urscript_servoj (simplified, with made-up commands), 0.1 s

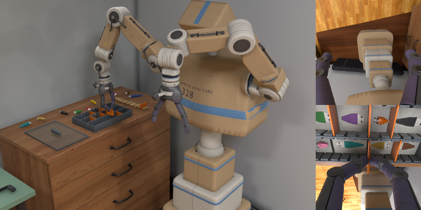R joints -9 137 -68 120 -6 22 -77, 106 -568 79, -4 11 -99, -100 -2 4, 0, tips 0 -6 145, 0 8 146. L joints 143 -6 -126 77 -63 59 -100, 401 81 294, 0 0 -100, 0 -100 0, 126, tips 0 75 146, 0 -74 147. Torso joints 460. Base. Camera 1336 832 856, -70 -60 -38, -65 76 0
right: servoj([-0.1488, 2.3832, -1.1827, 2.0950, -0.1053, 0.3855, -1.3356])
right: rq_move(255)
right: set_thumb([0.000, -0.006, 0.145])
right: set_index([0.000, 0.008, 0.146])
left: servoj([2.4952, -0.0969, -2.1917, 1.3376, -1.1050, 1.0219, -1.7512])
left: rq_move(0)
left: set_thumb([0.000, 0.075, 0.146])
left: set_index([0.000, -0.074, 0.147])
set_torso([0.460])
set_base([0.000, 0.000, 0.0000])

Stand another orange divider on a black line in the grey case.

right: servoj([-0.1623, 2.3663, -1.1682, 2.0893, -0.1130, 0.3733, -1.3303])
right: set_thumb([0.000, 0.008, 0.138])
right: set_index([0.000, -0.013, 0.135])
set_base([0.000, 0.000, -0.0001])
